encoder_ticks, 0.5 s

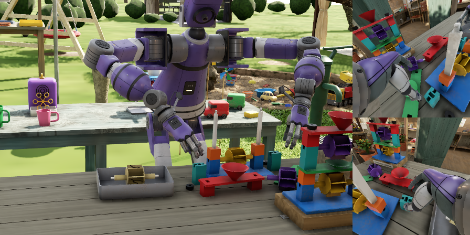R joints 125 58 -120 102 73 -19 62, 567 -169 118, -3 49 -87, 100 7 0, 44, tips 15 17 125, 24 76 125, 6 76 125, -10 40 66. L joints 129 57 -120 98 93 -26 22, 568 191 129, -6 -26 -96, -93 37 -4, 86, tips 15 4 124, 24 -97 125, 6 -97 125, -10 -40 66. Torso joints 382. Base. Camera 2097 -772 665, -91 32 -25, 32 95 4
3472,2706,682,3205,2873,1830,2754,44,15,17,125,24,76,125,6,76,125,-10,40,66,3514,2697,685,3166,3106,1756,2294,86,15,4,124,24,-97,125,6,-97,125,-10,-40,66,382,0,0,2048

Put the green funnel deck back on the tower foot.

3471,2693,660,3162,2958,1864,2669,44,15,17,125,24,77,125,6,77,125,-10,41,66,3318,2610,853,2908,3370,1652,1720,86,15,4,124,24,-97,125,6,-98,125,-10,-40,65,384,0,0,2048
